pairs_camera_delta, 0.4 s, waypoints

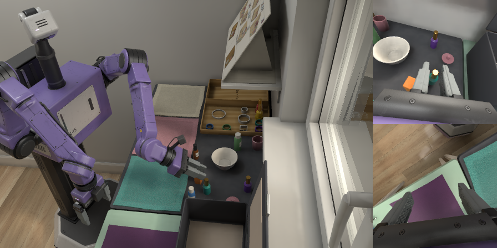R -290 272 1152, 7 75 66, 49 -60 63, 94. L 54 170 1265, 86 42 28, -7 66 -75, 25. Base. Camera 1829, -7 -75 -66

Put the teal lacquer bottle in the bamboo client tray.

R: position x=+0 y=+0 z=+0 | L: position x=+20 y=+35 z=+23 rotation rx=-0.4 ry=+0.0 rz=+0.0 | base forward=+0 left=+0 turn_left=+0.0
